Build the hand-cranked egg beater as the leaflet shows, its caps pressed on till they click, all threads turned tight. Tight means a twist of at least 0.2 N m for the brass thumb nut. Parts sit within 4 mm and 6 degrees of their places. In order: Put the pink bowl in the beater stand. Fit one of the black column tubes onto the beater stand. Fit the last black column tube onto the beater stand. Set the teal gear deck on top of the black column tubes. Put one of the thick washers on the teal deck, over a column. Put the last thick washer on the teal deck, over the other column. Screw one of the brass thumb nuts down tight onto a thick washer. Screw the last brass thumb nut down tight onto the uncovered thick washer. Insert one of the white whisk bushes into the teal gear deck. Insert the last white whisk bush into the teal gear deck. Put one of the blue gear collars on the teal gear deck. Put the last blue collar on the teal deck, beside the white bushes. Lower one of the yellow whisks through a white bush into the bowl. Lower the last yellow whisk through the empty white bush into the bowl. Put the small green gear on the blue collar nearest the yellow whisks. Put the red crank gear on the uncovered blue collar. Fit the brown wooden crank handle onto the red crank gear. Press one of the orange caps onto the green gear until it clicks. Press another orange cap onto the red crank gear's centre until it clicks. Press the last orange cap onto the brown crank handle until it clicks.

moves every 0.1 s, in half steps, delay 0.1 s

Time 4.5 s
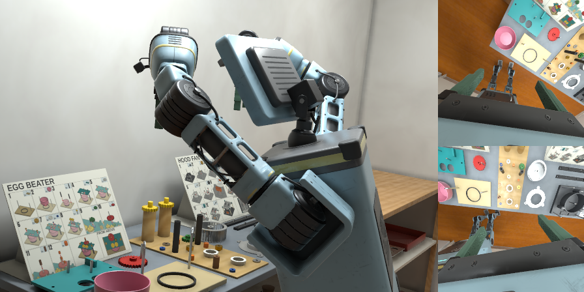C509 R523547761500600500526500596110e590526746 L470552654500600500526500597110e483532587

hold
hold
hold
hold
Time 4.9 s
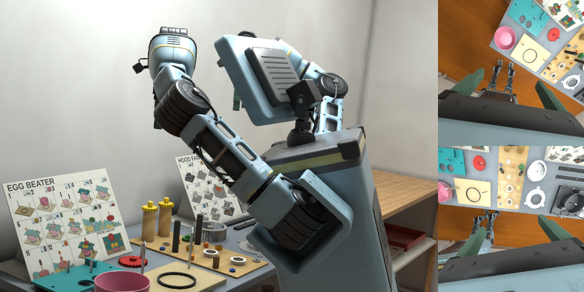C509 R523547761500600500526500596110e590526746 L470552654500600500526500597110e483532587

hold
L496500469e497488461
L493500434e497478423
L490498412e499476407
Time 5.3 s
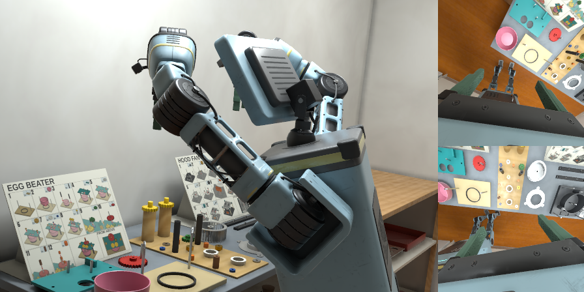C509 R523547762500600499526500596110e590526746 L469552648500600500526500597110e482530579

L491500408
L491498408
L488500410
L488498410
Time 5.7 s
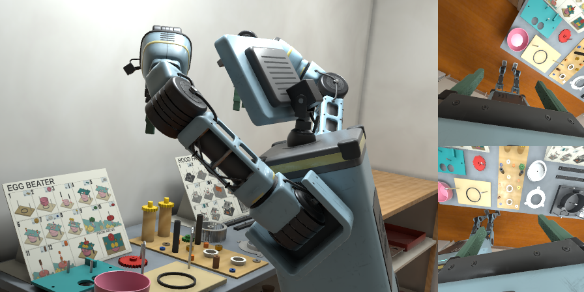C509 R523547761500600499526500596110e590526746 L466552625500600500526500597110e480530559

L490498410e511502419
L493500422e522492428
L496498441e517496448
L496500469
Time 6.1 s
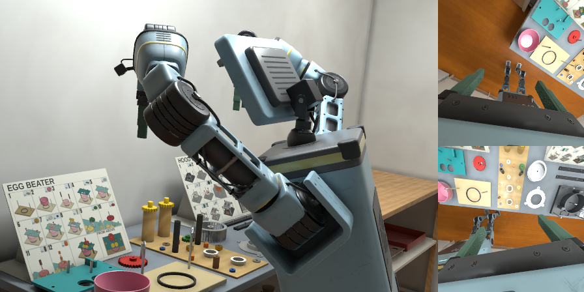C509 R523547761500600500526500596110e590526746 L464552610500600500526500597110e483531544

hold
hold
hold
hold
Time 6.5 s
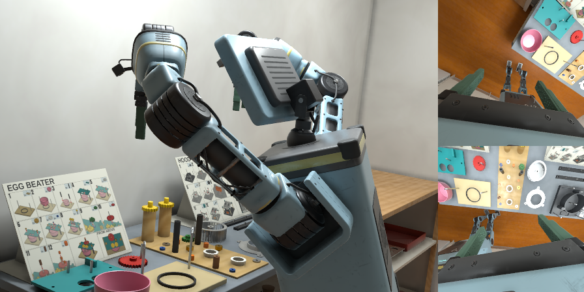C509 R523547761500600500526500596110e590526746 L464552609500600500526500597110e483531543

R502500500
R503504505500502500500
R509508509500504502500
R512510512498508502500
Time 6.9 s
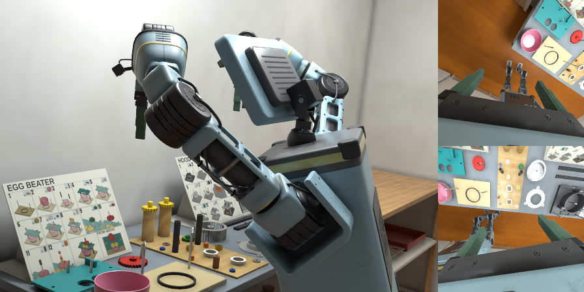C509 R524548762500600500528500596110e591527747 L464552609500600500526500597110e483531543

R516514514498510502500
R520520517498510502500
R522526519498512502500
R523530521495514503500e523538521
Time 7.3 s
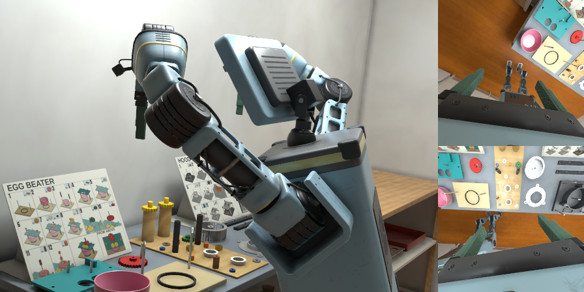C509 R528553766498600497537503593110e596532750 L464552609500600500526500597110e483531543

R523534521495516503500e525546526
R521540521495516503500
R520546517495516503500
R514552514494516503500
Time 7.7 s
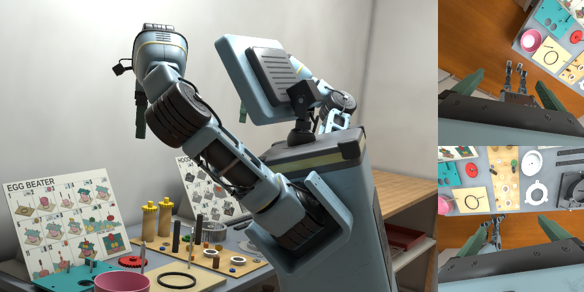C509 R533563770494600494548508587110e601542755 L464552609500600500526500597110e483531543

R509554511494516503500e512566528
R501558506494516503500e506574529
R492562499493514505500e500574526
R483562494493512505500e492576525
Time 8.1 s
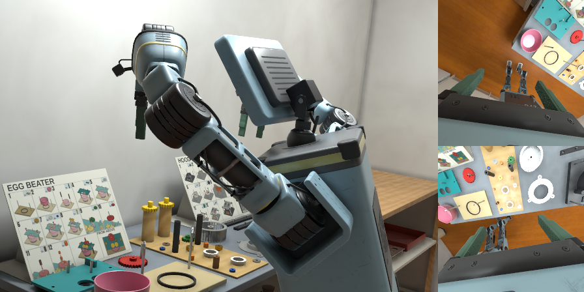C509 R532576771490599490557514581110e603558761 L464552609500600500526500597110e483531543

R474560486495510505500e483578524
R462558481495506505500e469576522
R449558477495502507500e457576520
R439554475495500507500e449576517
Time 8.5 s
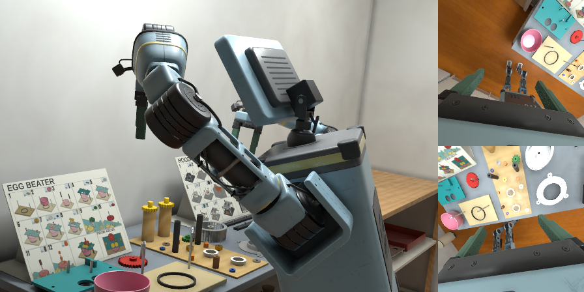C509 R523589767484598487560520578110e597575766 L464552609500600500526500597110e483531543

R431552472495496507500e438572511
R420548469497490508500e426564506
R412552465497486506500e415562500
R404546462499482506500e412552494
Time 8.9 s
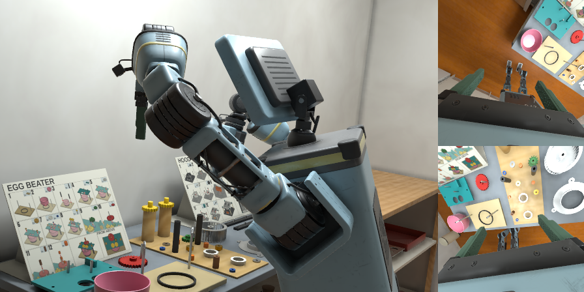C509 R505600760481597483552525582110e580590768 L464552609500600500526500597110e483531543

R401550456501476504500e407544487
R398546449503474505500e404536480
R397542443508472503500e401528474
R398538435512470504500e400520468
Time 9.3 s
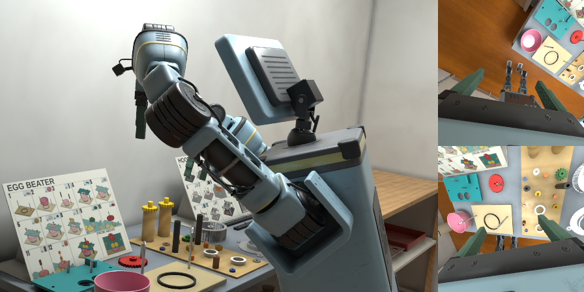C509 R485609751482597482536523590110e558598764 L464552609500600500526500597110e483531543

R399530427514468504500e398510462
R402522420516468502500e399500454
R408516410518466503500e402492448
R415508401518464503500e409484443
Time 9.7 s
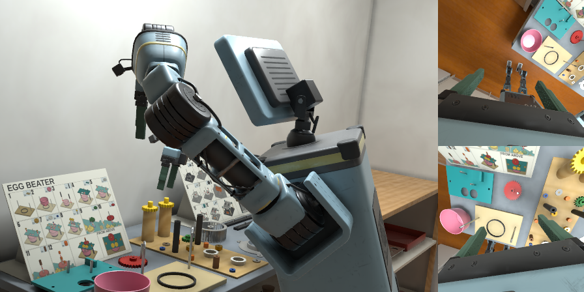C509 R463614734485598489512512599110e536599754 L464552609500600500526500597110e483531543

R424506394516462502500e414476439
R433500386514460500500e420466436
R444498379510460497500e427462433
R458496379507462495500e436454435
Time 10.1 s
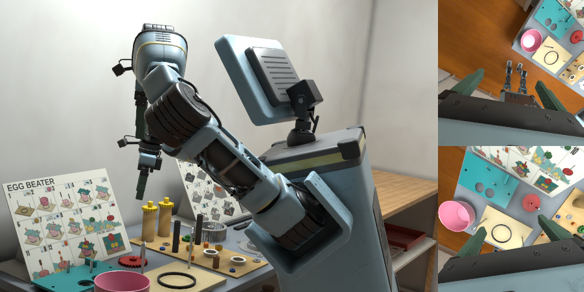C509 R447614709488599496482502598110e517592740 L464552609500600500526500597110e483531543

R472496385503464494500e450450440
R482496397501468492500e459450444
R491494408499474492500e465452447
R496494417497478492500e473454450
